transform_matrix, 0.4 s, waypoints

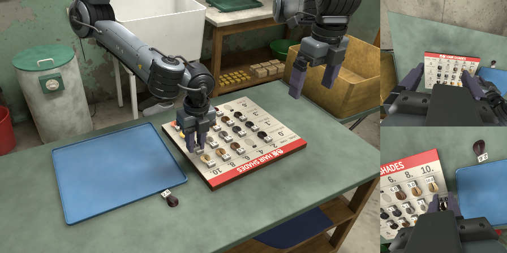R 257 -178 883, 0 -1 -100, 0 -100 1, 23. L 389 62 1082, 0 0 -100, 0 -100 0, 94. Base. Camera 821 -481 1461, -70 35 -62, 45 89 1
right matrix: 1.000 -0.002 0.000 0.257 -0.002 -1.000 -0.006 -0.178 0.000 0.006 -1.000 0.883; gripper: 0.023
left matrix: 1.000 0.000 0.001 0.389 0.000 -1.000 0.001 0.062 0.001 -0.001 -1.000 1.082; gripper: 0.094
base: 0.000 0.000 0.000

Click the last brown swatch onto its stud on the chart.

right matrix: 0.999 0.046 0.002 0.279 0.046 -0.999 -0.002 -0.034 0.002 0.002 -1.000 0.878; gripper: 0.000
left matrix: 1.000 0.000 0.000 0.388 0.000 -1.000 0.000 0.063 0.000 0.000 -1.000 1.082
